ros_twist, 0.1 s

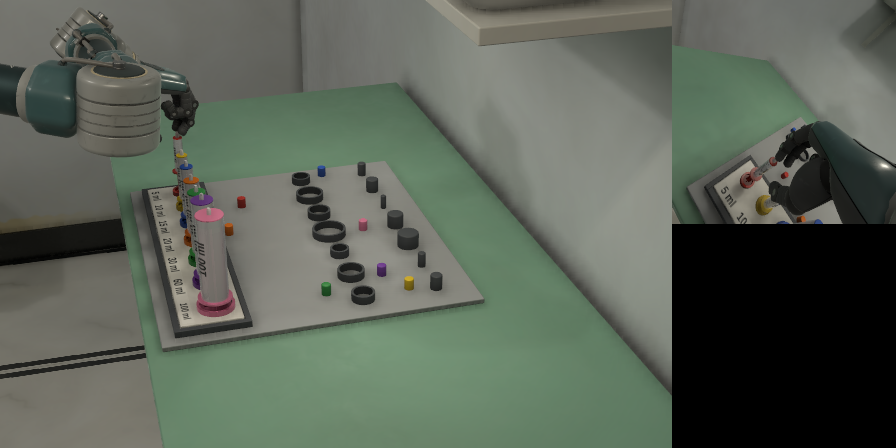R 384 115 138, 11 9 -99, 79 59 14, 26, tips 15 26 124, 24 67 125, 6 67 125, -10 40 66, -21 40 59. Camera 590 -1510 805, 3 89 -46, 100 -4 -2

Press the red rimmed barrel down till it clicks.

twist: {linear: {x: 0.004, y: 0.004, z: -0.049}, angular: {x: 0.00, y: 0.00, z: 0.00}}
gripper: {position: 0.026}
thumb: {thumb_x: 0.000, thumb_y: 0.000, thumb_z: 0.000}
index: {index_x: 0.000, index_y: 0.000, index_z: 0.000}
middle: {middle_x: 0.000, middle_y: 0.000, middle_z: 0.000}
ring: {ring_x: 0.000, ring_y: 0.000, ring_z: 0.000}
little: {little_x: 0.000, little_y: 0.000, little_z: 0.000}
